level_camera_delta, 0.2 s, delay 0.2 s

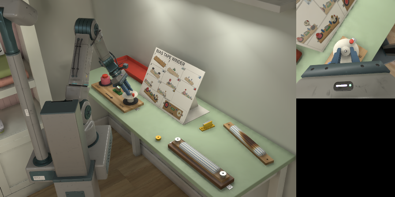R -175 1053 1786, 50 85 -16, -31 0 -95, 29. Base. Camera 1141, -3 53 85, 100 6 0

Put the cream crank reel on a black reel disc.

R500503500499500500517 B500500500
